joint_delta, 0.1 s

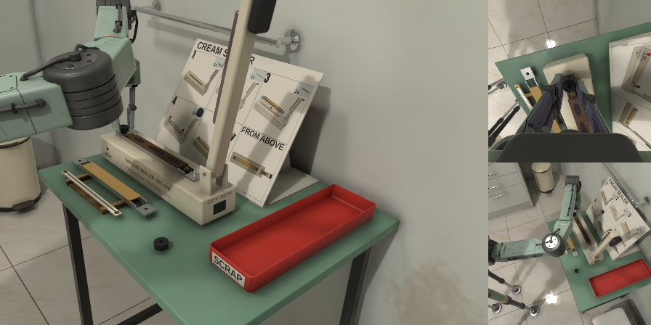R joints 51 99 -82 86 98 -99 -15, 784 -70 100, 0 0 -100, 78 -62 0, 23. Torso joints 531. Base. Camera 11 -690 477, 83 33 -44, 39 -92 5

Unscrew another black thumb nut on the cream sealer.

R498494506498494494242490 B500500500
